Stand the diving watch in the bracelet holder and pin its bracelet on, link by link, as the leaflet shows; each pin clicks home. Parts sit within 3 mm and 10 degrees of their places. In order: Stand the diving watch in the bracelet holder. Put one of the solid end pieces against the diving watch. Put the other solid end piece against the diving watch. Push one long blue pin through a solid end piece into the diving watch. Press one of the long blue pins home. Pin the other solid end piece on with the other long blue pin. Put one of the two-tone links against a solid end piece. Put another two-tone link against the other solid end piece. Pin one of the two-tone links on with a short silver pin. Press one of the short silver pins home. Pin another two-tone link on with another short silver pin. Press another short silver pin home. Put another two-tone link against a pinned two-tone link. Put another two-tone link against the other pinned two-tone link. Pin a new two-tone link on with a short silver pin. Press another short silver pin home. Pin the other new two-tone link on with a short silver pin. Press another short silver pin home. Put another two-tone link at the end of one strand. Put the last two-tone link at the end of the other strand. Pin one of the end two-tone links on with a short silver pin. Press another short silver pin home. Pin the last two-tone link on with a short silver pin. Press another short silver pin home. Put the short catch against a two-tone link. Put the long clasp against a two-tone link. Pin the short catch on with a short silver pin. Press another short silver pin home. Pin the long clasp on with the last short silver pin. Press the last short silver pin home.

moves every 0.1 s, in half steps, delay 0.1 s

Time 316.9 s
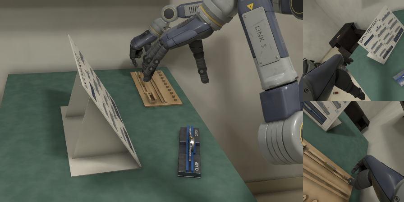C526 R493652646497599516402500478007t515531625i515562625m506544574r490540567l478539560e595582636 L517584453500600500599500484096t515512623i521394624m504394625r487393622l472396602e568596411

R502510501
hold
R502498499
hold
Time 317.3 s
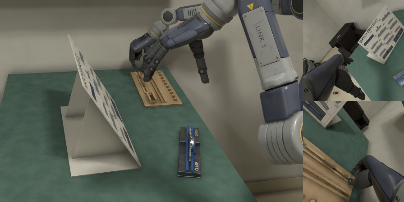C526 R493655647496599517402500479007t515531625i515562625m506544574r490540567l478539560e594584636 L517584453500600500599500484096t515512623i521394624m504394625r487393622l472396602e568596411

hold
hold
R501498496
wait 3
R502506499
R502514499
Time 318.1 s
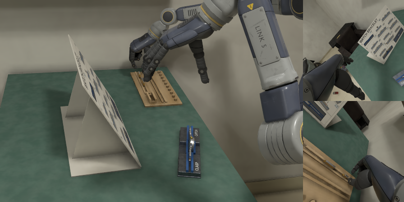C526 R493655647496599517402500479007t515531625i515562625m506544574r490540567l478539560e594584636 L517584453500600500599500484096t515512623i521394624m504394625r487393622l472396602e568596411

R502520499500498500500
R502524499e492512492
R502522499e489506493
R502516499e493508494
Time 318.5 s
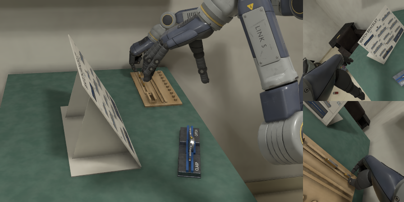C526 R493659647496599517403500478007t515531625i515562625m506544574r490540567l478539560e593586635 L517584453500600500599500484096t515512623i521394624m504394625r487393622l472396602e568596411

R504508501
hold
R502498499
Rt500506500i500497501
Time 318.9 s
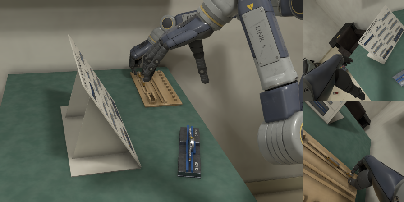C526 R493662647496599517403500478007t515531625i515562625m506544574r490540567l478539560e593588634 L517584453500600500599500484096t515512623i521394624m504394625r487393622l472396602e568596411

Rt500507500
Ri501495500
Rt500506500i501493500
Rt500506500i501493500
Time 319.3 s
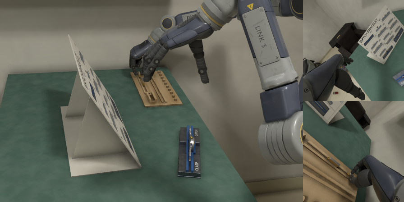C526 R493662646496599517403500478000t515537625i516558626m506544574r490540567l478539560e593588634 L517584453500600500599500484096t515512623i521394624m504394625r487393622l472396602e568596411

Ri501493499
Rt500505498i501494498m500500499r500500499l501500499
Rt501507497i501493497m500500497r500500497l501500497
hold
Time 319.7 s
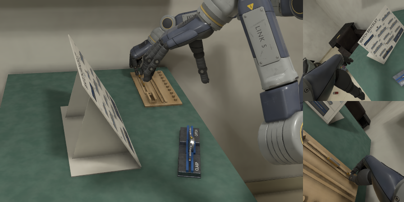C526 R493661646496599517403500478000t515539626i516555626m506544574r490540566l478539560e593587634 L517584453500600500599500484096t515512623i521394624m504394625r487393622l472396602e568596411

Rm500500497r500500497
Rt501506498i501494498m500500497r500500497l500500498
hold
Rm500500497r500500497l500500498
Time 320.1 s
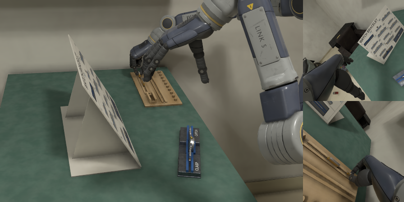C526 R493662647496599517403500478000t515539625i516555626m506544570r490540562l479539556e593588634 L517584453500600500599500484096t515512623i521394624m504394625r487393622l472396602e568596411

R502496501
R502486501m500500498r500501498l500501498
R502474499
R505456491
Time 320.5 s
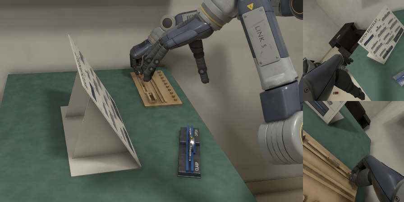C526 R493660647496599517403500478000t515539625i516555626m506544567r490540560l478540554e594586635 L517584453500600500599500484096t515512623i521394624m504394625r487393622l472396602e568596411

R510442480500502500500
R519442453500504500500e520444520
R529454429500506500500e518436519
R538474411500506500500
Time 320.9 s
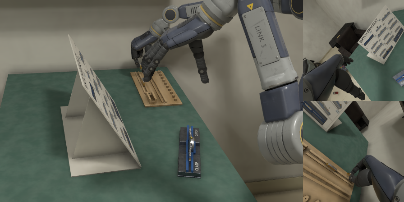C526 R496649639496598517402500480000t515539625i516555626m506544567r490541559l478540553e598575639 L517584453500600500599500484096t515512623i521394624m504394625r487393622l472396602e567596410

R541490401500508500500
R539496399498508499500
R540498397498508499500
R542500397498510499500
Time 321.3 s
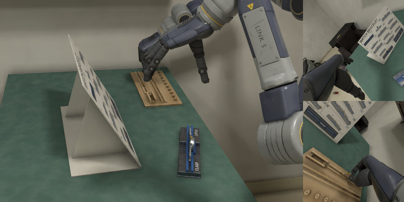C526 R503647621497598518401500484000t515539625i516555626m506544567r490541559l478540553e600567640 L517584453500600500599500484096t515512623i521394624m504394625r487393622l472396602e567596410

R542500397498510499500
R539498399500508500500e476516489 Le502500501
R539498399501508498500e467518485
R539500399501508498500e460522481
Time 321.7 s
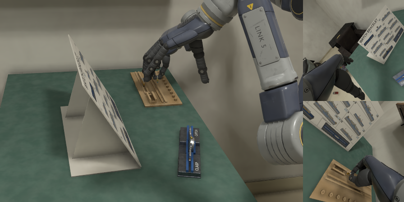C526 R512647599498598517400500491000t515539625i516555626m506544567r490541559l478540553e597568639 L517584453500600500599500484096t515512623i521394624m504394625r487393622l472396602e567596410

R541500399500508500500e455528476
R541500399500508500500e445526467
R539498399498508499500e439524459
R541500399498508499500
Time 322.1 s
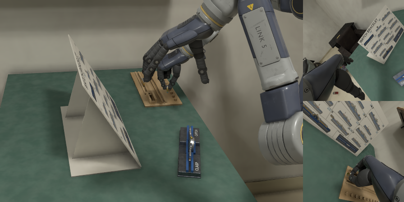C526 R520646577499598518400500497000t515539625i516555626m506544567r490541559l478540553e588574634 L517584453500600500599500484096t515512623i521394624m504394625r487393622l472396602e568596411

R541500399500508500500
R541500399500508500500e428530427
R541502401501508498500e429526417
R537506406501508498500e439530418
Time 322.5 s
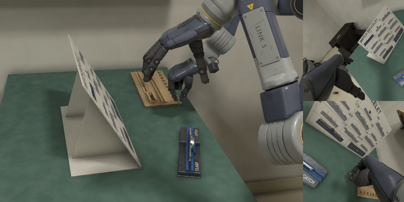C526 R530647552500599517400500504000t515539625i516555626m506544567r490541559l478540553e569582617 L517584453500600500599500484096t515512623i521394624m504394625r487393622l472396602e568596411

R534512418500506500500e453532419
R526526443500504500500e471530438
R515536467
R507534487
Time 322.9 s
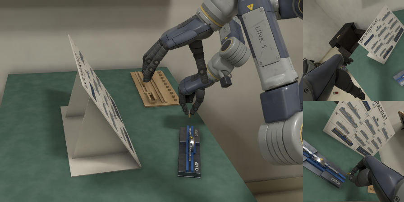C526 R536650537501599517400500508000t515539625i516555626m506544567r490541559l478540553e563587605 L517585453500600500599500484096t515512623i521394624m504394625r487393622l472396602e568596411

R504526499
R504514501
hold
hold
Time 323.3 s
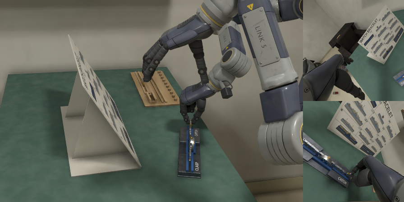C526 R537656535502599517400501508000t515539625i516555626m506544567r490541559l478540553e563591602 L517584453500600500599500484096t515512623i521394624m504394625r487393622l472396602e567596411

hold
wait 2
R501500504
hold
hold
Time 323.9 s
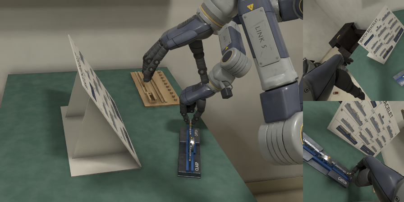C526 R537656536502599517400500508000t515539625i516555626m506544567r490541559l478540553e563591603 L517585453500600500599500484096t515512623i521394624m504394625r487393622l472396602e568596410

R501498502
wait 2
R502502499501502504500
R504504499500504506500
R507506498500504508500
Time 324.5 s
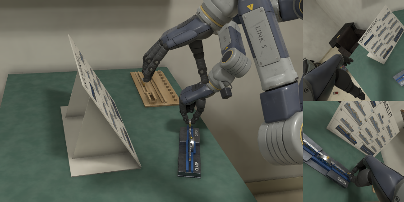C526 R536656536501599517400499508000t515539625i516555626m506544567r490541559l478540553e563591602 L517584453500600500599500484096t515512623i521394624m504394625r487393622l472396602e568596410

R505506497500504508500
R504512499500504506500i501495498r500501500
R502516501
R502514499e498502493
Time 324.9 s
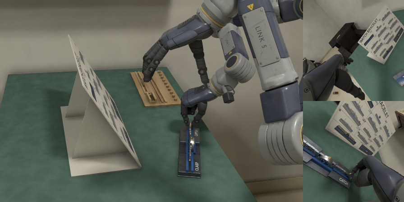C526 R537658535496598518401494512000t515539625i516555626m506544567r490541559l478540553e563594600 L517584453500600500599500484096t515512623i521394624m504394625r487393622l472396602e568596410

R502510494
R502504492
R502500492
hold
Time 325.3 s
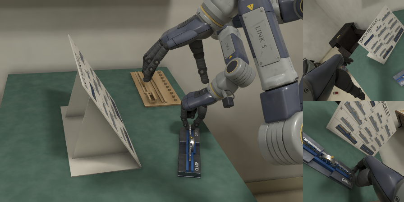C526 R537660534496598517401494512000t515540624i516555626m506544567r490542559l478540553e562594598 L517584453500600500599500484096t515512623i521394624m504394625r487393622l472396602e568596411

Rt501504499i501496499
R502500501t500501500i500499500
Rt500499500i500501500
Rt500498500i500502500
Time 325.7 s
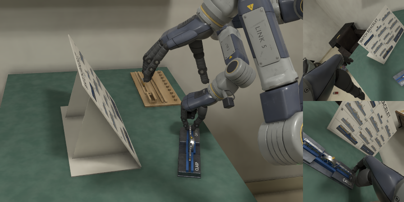C526 R537660533496598517401494512000t515539625i516556626m506544567r490542559l478540553e562594598 L517584453500600500599500484096t515512623i521394624m504394625r487393622l472396602e568596411

Rt500497500i499503500
Rt500496500i499504500
Rt500494500i499505500m500500502r500500502l500499502
Rm500501504r500500503l500499504
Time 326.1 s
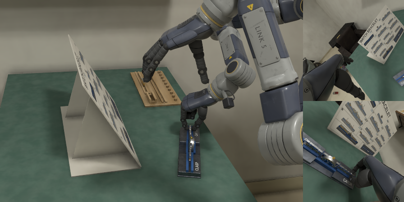C526 R537660533496598517401494512001t515535625i516559626m506544567r490542559l478540553e562594598 L517585453500600500599500484096t515512623i521394624m504394625r487393622l472396602e568596410

Rr500500503
Rm500501503r500500503l501500504
Rm500500502l501500502
Rm500500502r500500502
Rl500500501
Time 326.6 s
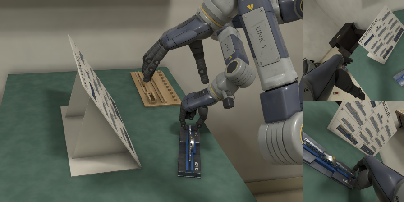C526 R537660533496598517401494512007t515532625i515563626m506545572r490541564l479539559e562594598 L517584453500600500599500484096t515512623i521394624m504394625r487393622l472396602e568596410

Rm500500501r500499501
Rm500499501r500499501
hold
Rm500499501r500499501
R502496501
R502488501
R501476504
R496462515
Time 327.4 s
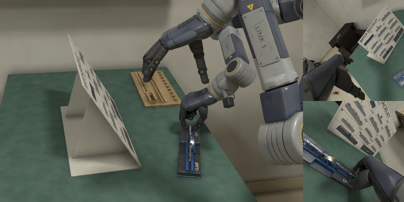C526 R537659533496598517401494512006t515532625i515563626m506544574r490540566l479539560e562594598 L517585453500600500599500484096t515512623i521394624m504394625r487393622l472396602e568596410

R489454532502498499500
R478462558504494499500e516456558
R468476582505490497500e531452577
R464488598505490497500e544454582
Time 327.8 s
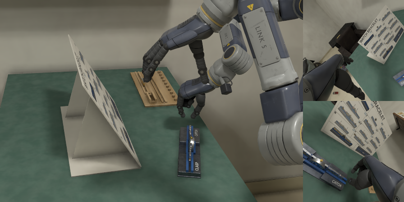C526 R534651540496598519401494510006t515532625i515563626m506544574r490540566l479539560e563588605 L517584453500600500599500484096t515512623i521394624m504394625r487393622l472396602e568596411

R461496601507490498500e549454579
R461498601507490498500e554460570
R461498601506490500500e556462562
R461500601506490500500e554462554
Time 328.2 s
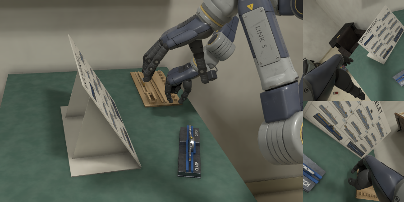C526 R524649564496597524400496501006t515532625i515563626m506543574r490540566l479539560e577576626 L517584453500600500599500484096t515512623i521394624m504394625r487393622l472396602e568596411

R461500601507490498500e550464544
R460498603507490498500e547470535
R459498601506490500500e540466529
R459498601506490500500e534468521
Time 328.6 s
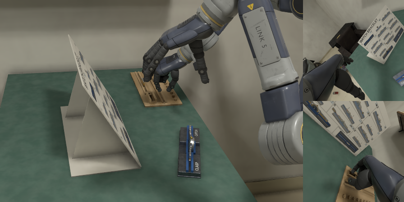C526 R516650584496596528400498494006t515532625i515563626m506544574r490540566l479539560e585570632 L517584453500600500599500484096t515512623i521394624m504394625r487393622l472396602e568596411

R461498601506490500500e527472515
R461498599506490500500e518476509
R461500599506490500500e506474502
R462500597506490502500e499478498
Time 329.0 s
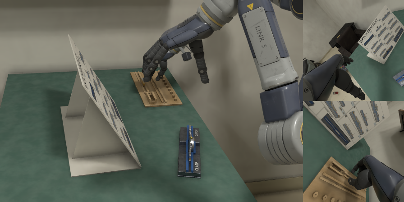C526 R506650606495594532401499486006t515532625i515563626m506544574r490540566l479539560e591564636 L517584453500600500599500484096t515512623i521394624m504394625r487393622l472396602e568596410

R464502590506492502500
R473508571506494502500
R481514549504494501500e492518498
R491520525e498528501
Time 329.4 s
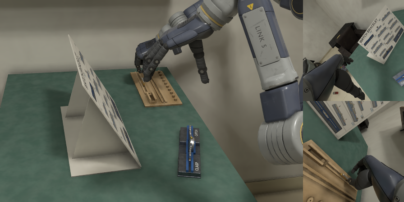C526 R498651626492593536402500480006t515532625i515563626m506543574r490540566l479539560e590560635 L517584453500600500599500484096t515512623i521394624m504394625r487393622l472396602e568596411

R500520508e499530502
R504512499e499522502
R502502499
hold
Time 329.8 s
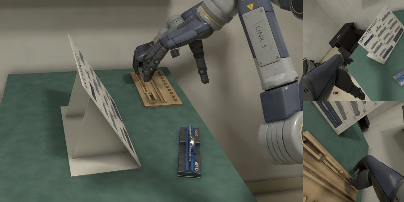C526 R497654629492593536402500478006t515532625i515563626m506544574r490540566l479539560e591565636 L517584453500600500599500484096t515512623i521394624m504394625r487393622l472396602e568595411

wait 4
R502498499
hold
hold
R503506495
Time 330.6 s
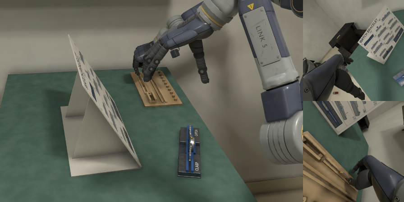C526 R497655629492593536402500478006t515532625i515563626m506544574r490540566l479539560e591565636 L517584453500600500599500484096t515512623i521394624m504394625r487393622l472396602e568595411

R505514491
R506522491
R504524493
R503522497
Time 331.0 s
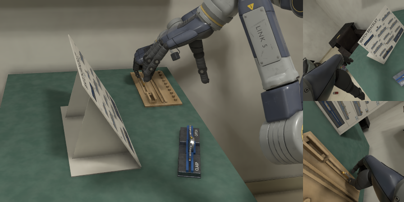C526 R497658627492593536402500478006t515532625i515563626m506543574r490540566l479539560e591568636 L517584453500600500599500484096t515512623i521394624m504394625r487393622l472396602e568595411

R503518497
R502510499
hold
hold
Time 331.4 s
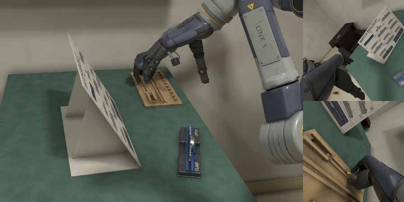C526 R497662627492593536402500478006t515532625i515563626m506543574r490540566l479539560e590572636 L517584453500600500599500484096t515512623i521394624m504394625r487393622l472396602e568595411

Rt500505500i500494500
Rt500506500
Ri501493500
Rt500505500i501493500
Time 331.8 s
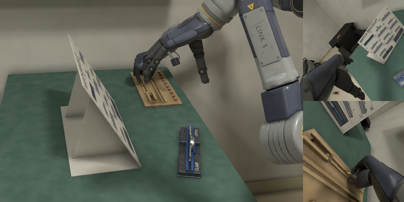C526 R497662627492593536402500478000t515536625i516558626m506543574r490540566l479539560e590572636 L517584453500600500599500484096t515512623i521394624m504394625r487393622l472396602e568595411

Rt500505500i501494499
Rt500502499i500496499
Rt501505498i501494498m500500499r500500499l500500499
Rt501507497i501493497m500500497r500500497l500500497
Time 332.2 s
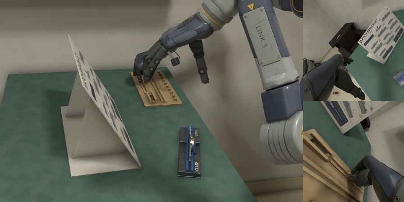C526 R497662627492593536402500478000t515537625i516554626m506543574r490540566l479539559e590572636 L517584453500600500599500484096t515512623i521394624m504394625r487393622l472396602e568595411

Ri501493498
Rm500500497r500500497
Rm500500497r500500497l501501498
hold
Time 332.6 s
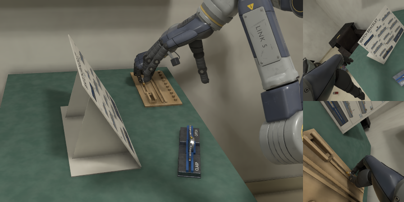C526 R497662627492593536402500478000t515538624i516554626m507544570r490540563l478539557e590572636 L517584453500600500599500484096t515512623i521394624m504394625r487393622l472396602e568595411

Ri501492497m500500497r500501498l501501498
R502496499
R502488499
R502476499i501493498m500500499r499501499l500500499
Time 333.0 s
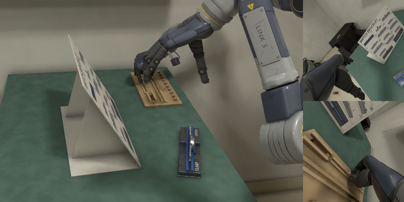C526 R497661627492593536402500478000t515538624i516554626m507544567r490541560l479541555e590572636 L517584453500600500599500484096t515512623i521394624m504394625r487393622l472396602e568595411

R503456495500498500500e496460501
R506440485500492500500
R511442468500482500500
R518456449500472500500
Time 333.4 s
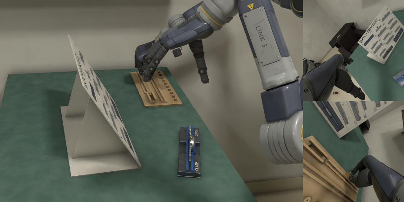C526 R498651625490593536403500474000t515538624i516554626m507544567r490541560l479541554e591564636 L517584453500600500599500484096t515512623i521394624m504394625r487393622l472396602e568595411

R523474428501458498500
R526490410501446498500e497472495
R529498400500442500500e502500501
R531500399500442500500e507522506
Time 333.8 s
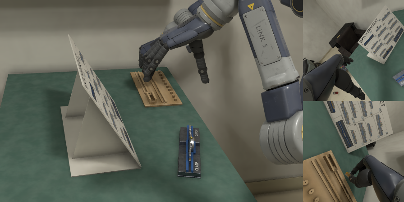C526 R502647608479593531418501443000t515538624i516554626m507544567r490541560l479541554e592556636 L517584453500600500599500484096t515512623i521394624m504394625r487393622l472396602e568595411

R532500397498440499500e508542508
R529498398498440499500
R529498398500440500500
R529500398500438500500
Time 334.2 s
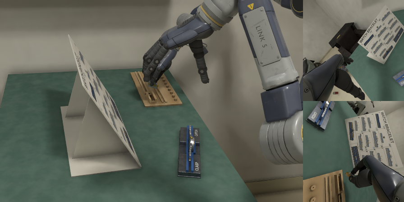C526 R508647585468593519450500413000t515538624i516554626m507544567r490541560l479541554e594563638 L517584453500600500599500484096t515512623i521394624m504394625r487393622l472396602e568595411

R529500400500438500500e481560487
R526500401498440499500e467548477
R527498399498440499500e458540470
R527498399500440500500e450536462
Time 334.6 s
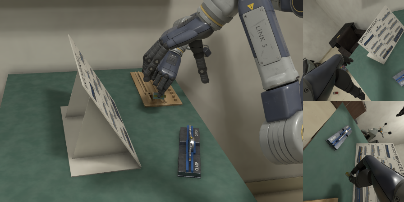C526 R514647560463593500499500400000t515538624i516554626m507544567r490541560l479541554e588578633 L517584453500600500599500484096t515512623i521394624m504394625r487393622l472396602e568595411

R526500401500440500500e442528454
R526500401500442500500e438520446
R526498401500442500500e436518437
R525498399500440500500e435518427
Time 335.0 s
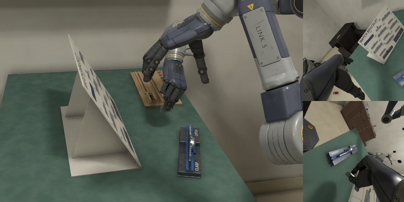C526 R519647540466593486538500407000t515538624i516554626m507544567r490541560l479541554e578582625 L517584453500600500599500484096t515512623i521394624m504394625r487393622l472396602e568595411

R524500401500440500500e435514417
R524500401500442500500e438510407
R524498401498442499500e439502395
R525498399498442499500
